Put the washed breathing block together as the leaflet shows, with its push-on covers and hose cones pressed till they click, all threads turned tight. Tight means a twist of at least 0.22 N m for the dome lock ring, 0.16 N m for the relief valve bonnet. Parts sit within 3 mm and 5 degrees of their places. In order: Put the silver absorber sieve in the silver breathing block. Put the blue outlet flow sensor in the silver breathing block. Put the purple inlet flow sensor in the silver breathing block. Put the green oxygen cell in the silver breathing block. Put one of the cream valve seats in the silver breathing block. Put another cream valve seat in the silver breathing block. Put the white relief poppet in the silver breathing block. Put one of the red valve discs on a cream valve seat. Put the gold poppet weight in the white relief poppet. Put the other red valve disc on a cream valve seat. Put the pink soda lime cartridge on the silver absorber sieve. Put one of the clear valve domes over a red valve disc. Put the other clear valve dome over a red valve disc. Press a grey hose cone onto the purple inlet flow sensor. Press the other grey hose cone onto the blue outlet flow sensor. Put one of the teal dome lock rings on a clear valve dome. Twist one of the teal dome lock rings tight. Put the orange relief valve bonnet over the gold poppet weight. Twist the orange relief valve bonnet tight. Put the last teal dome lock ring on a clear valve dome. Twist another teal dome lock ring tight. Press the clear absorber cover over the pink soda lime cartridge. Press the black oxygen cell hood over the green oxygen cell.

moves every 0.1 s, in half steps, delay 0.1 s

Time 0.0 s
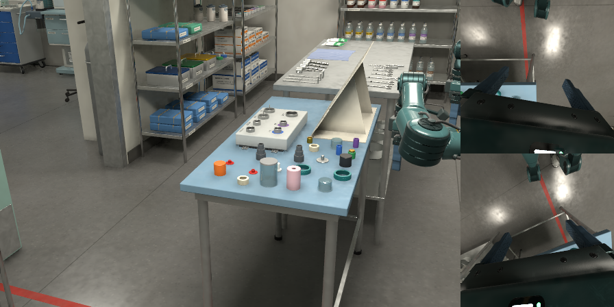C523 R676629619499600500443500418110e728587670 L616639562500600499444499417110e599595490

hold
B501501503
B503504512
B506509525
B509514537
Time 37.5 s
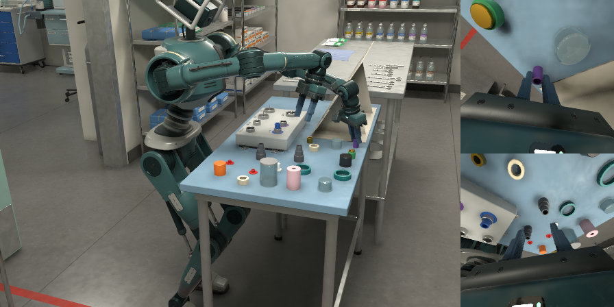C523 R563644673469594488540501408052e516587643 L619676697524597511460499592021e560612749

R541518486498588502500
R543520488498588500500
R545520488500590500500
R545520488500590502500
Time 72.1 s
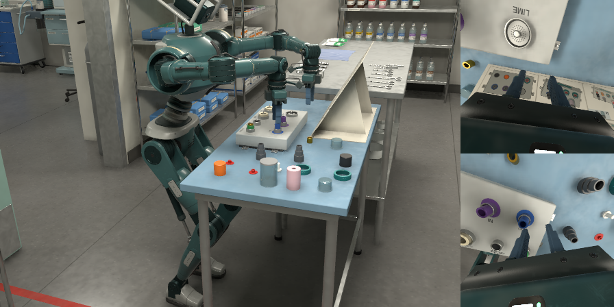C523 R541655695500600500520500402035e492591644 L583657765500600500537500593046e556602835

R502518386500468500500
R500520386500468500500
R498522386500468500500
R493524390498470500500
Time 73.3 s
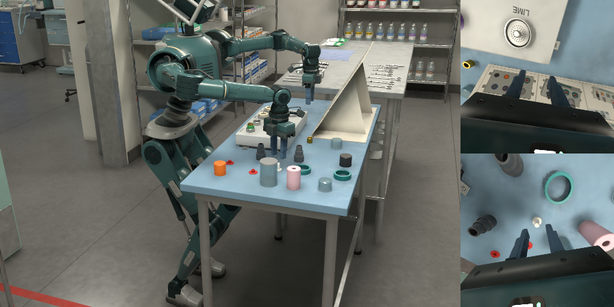C523 R538668644500600501561501421035e467599627 L583657765500600500537500593046e556602835

R500502500
hold
hold
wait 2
R500516500
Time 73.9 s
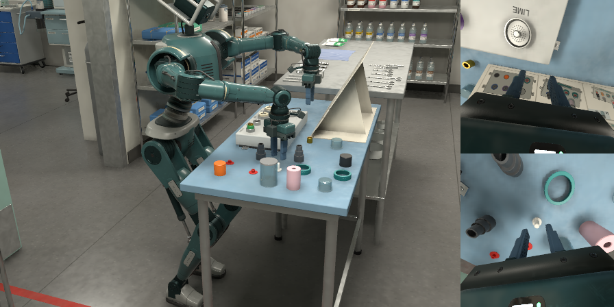C523 R538668644500600501561500421035e467600627 L583657765500600500537500593046e556602835

R498532500500500500488
R498536500
R498532500
R500522500
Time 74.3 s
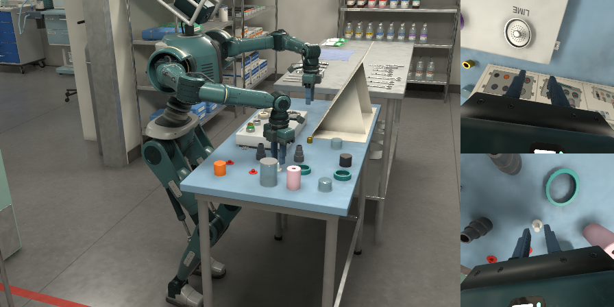C523 R537674644500600501561501421023e468602628 L583657765500600500537500593046e556602835

R500512500
hold
hold
R500500500500500500485
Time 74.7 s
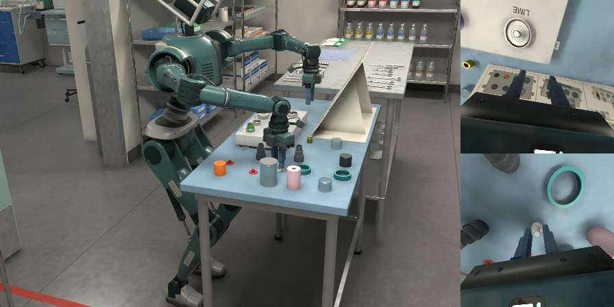C523 R537677644500600501561501421023e468603628 L583657765500600500537500593046e556602835

hold
hold
hold
hold
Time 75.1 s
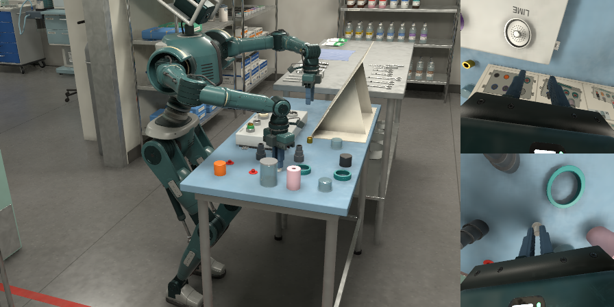C523 R537677644500600501561501421011e468603628 L583657765500600500537500593046e556602835

hold
R500478502500496500500
R500456510500490500500
R494442534500468500500
R489440562500444500500
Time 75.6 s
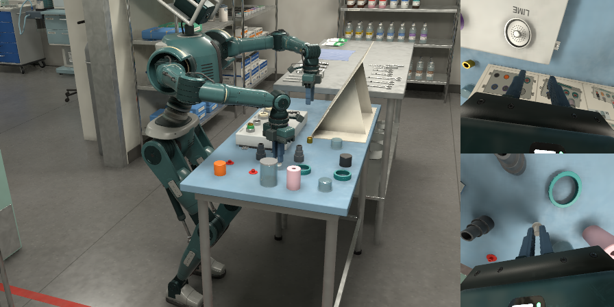C523 R537671646500600501566500425011e467601627 L583657765500600500537500593046e556602835

R486444585500430500500
R483454601500424500500
R481464607500422500500e531476516
R481472609500422502500
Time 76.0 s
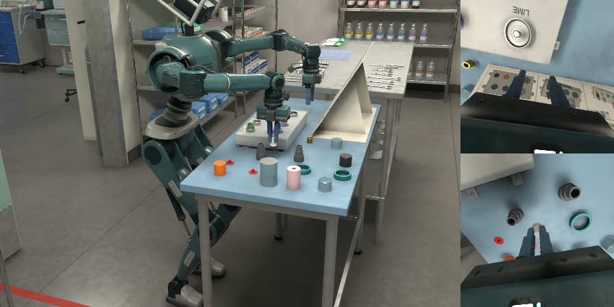C523 R534659666501600500595499470011e469597628 L583657765500600500537500593046e556602835

R480478613500420502500
R480482613502422500500
R480484613502422500500
R480488615502422500500e566488547
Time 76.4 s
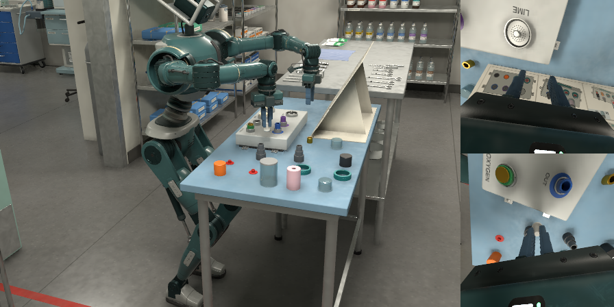C523 R530654690501600500595499530011e480593634 L583657765500600500537500593046e556602835

R478492615500422500500e569484557
R480496613500422500500
R481500605502428500500
R483504593502438500500
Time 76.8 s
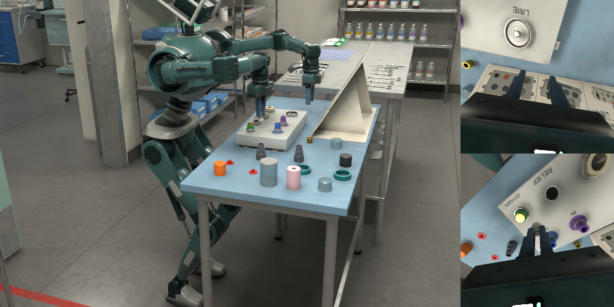C523 R526653715501600499562500579011e495590646 L583657765500600500537500593046e556602835

R486508571502458500500
R492510550502478500500
R497514526
R500518508500498500500
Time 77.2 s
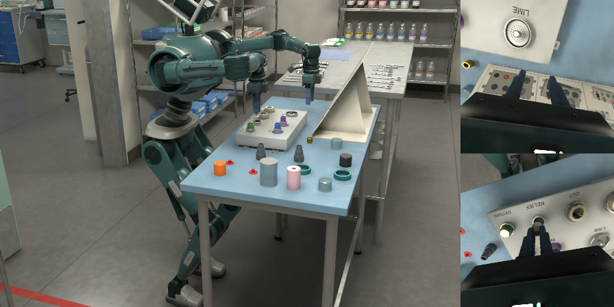C523 R524655729501600500537499593011e505592657 L583657765500600500537500593046e556602835

R500514500
R500508500
hold
hold
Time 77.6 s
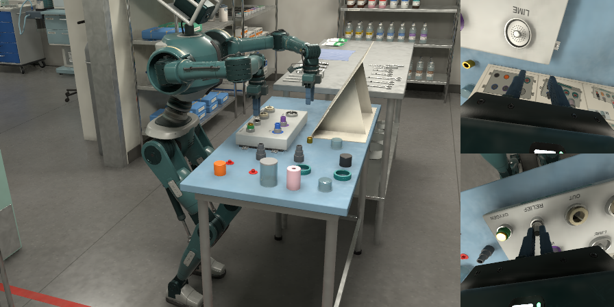C523 R524658730501600500537500593011e506593658 L583657765500600500537500593046e556602835

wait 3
R500502498
R502506498
R502510498
R502510500
R500510500
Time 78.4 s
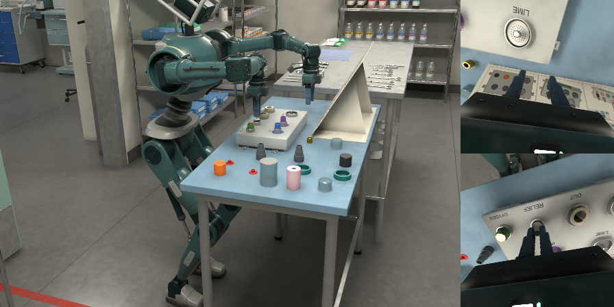C523 R524659729501600500537500593011e506594658 L583657765500600500537500593046e556602835

R500512500
R500512500
R500510500
R500510500
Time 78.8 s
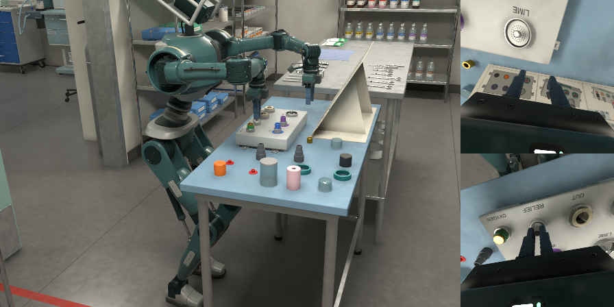C523 R524661729501600500537500593011e506595658 L583657765500600500537500593046e556602835

R500510500
R500508500
hold
hold
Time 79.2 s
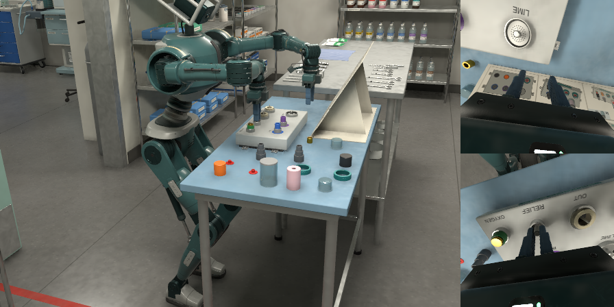C523 R524663729501600500537500593011e506597658 L583657765500600500537500593046e556602835

hold
R500500500500500500511
hold
hold
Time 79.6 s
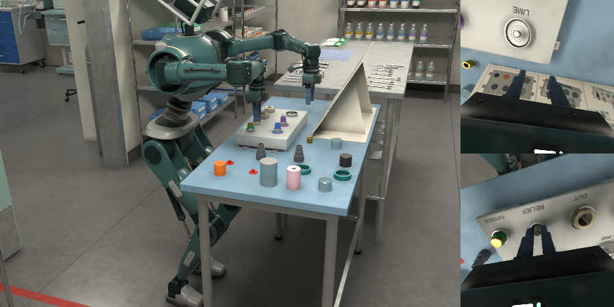C523 R524663729501600500537500593020e506597659 L583657765500600500537500593046e556602835

hold
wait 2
R500490498
R498470496
R491456480
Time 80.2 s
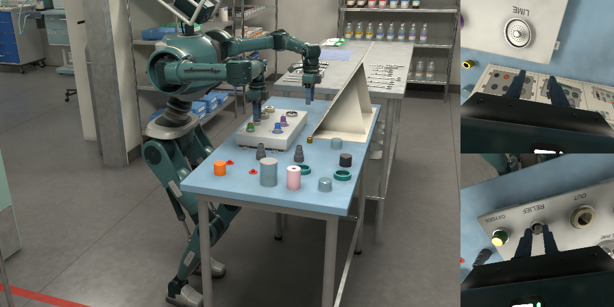C523 R524662729500600500537500593022e506596658 L583657765500600500537500593046e556602835

R478452451
R470458422500500500514e439474433
R463472406e420482418
R457486398
